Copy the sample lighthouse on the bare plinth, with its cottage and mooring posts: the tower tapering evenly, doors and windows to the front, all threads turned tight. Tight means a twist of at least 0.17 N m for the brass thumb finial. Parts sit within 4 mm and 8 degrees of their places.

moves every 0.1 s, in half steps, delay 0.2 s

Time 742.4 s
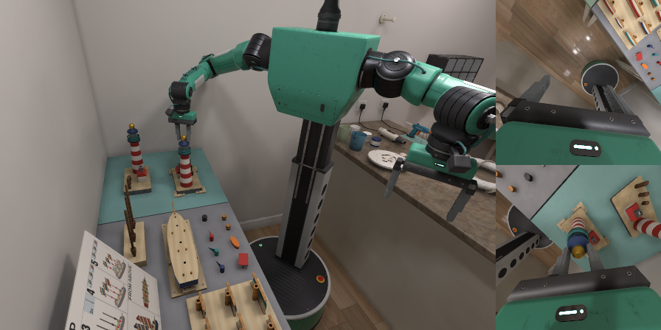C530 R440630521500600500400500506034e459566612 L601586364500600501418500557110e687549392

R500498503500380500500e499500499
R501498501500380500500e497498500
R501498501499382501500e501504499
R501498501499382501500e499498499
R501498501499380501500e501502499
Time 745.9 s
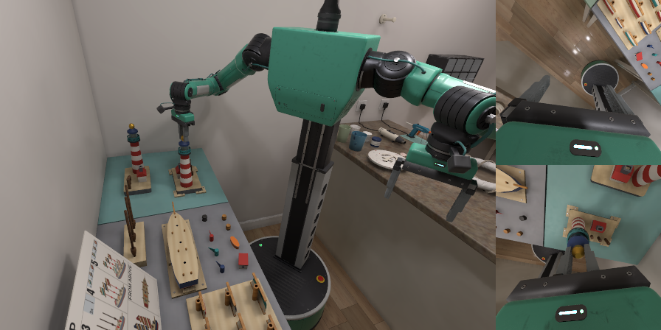C530 R440630521500600500431500572023e470586608 L601585364500600501418500557110e687549392

R500498503499622499500e504508498
R501498501500624500500e499504499
R501498501500622500500e496496502
R501498501499620501500e503502500
R501498501500622500500e503508497
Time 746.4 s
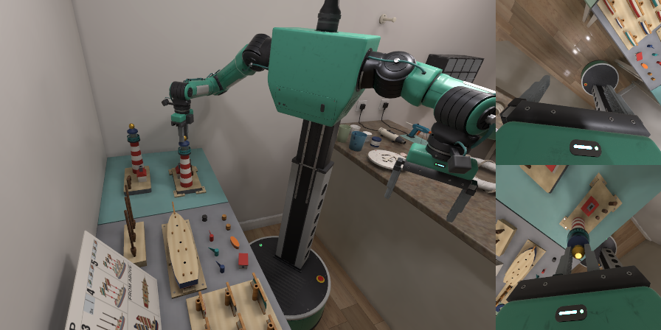C530 R440630521500600501540499592024e470586608 L601586364500600501418500557110e687549392

R501498501500610500500e512524492
R500498503499586501500
R500498503499554501500
R501500501500526500500
R501500501500510500500
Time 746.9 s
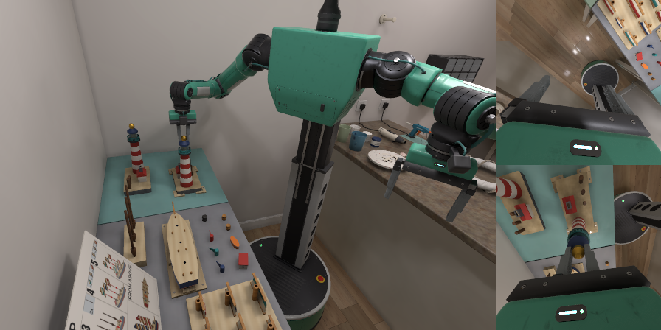C530 R440630521500600500597500526024e472590607 L601586364500600501418500557110e687549392

hold
hold
R500500503500502500513
hold
hold
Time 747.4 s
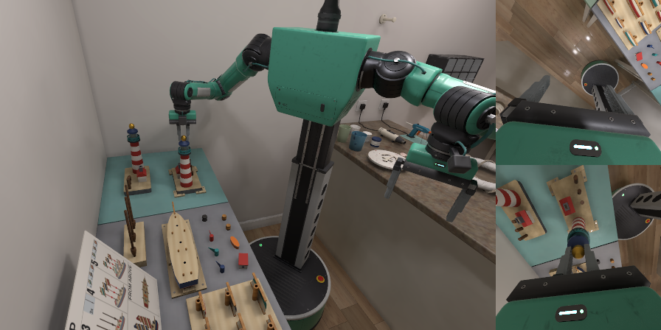C530 R440630521500600500598500519027e473592606 L601586364500600501418500557110e687549392

R501498501
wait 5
R502498504
hold
hold
R501498501
hold
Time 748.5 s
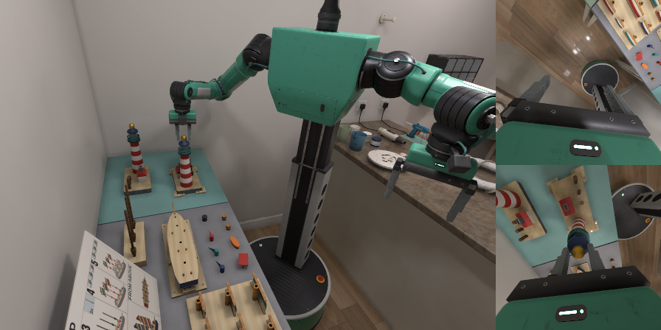C530 R440630521500600501598500519036e474592606 L601586364500600501418500557110e687549392

R501496501
R500486503
R500470506500500500509e487486505
R495448520e478456521
R489432539500500500524e484438535
R479430565e514454540
R474438587500500500518e540468542
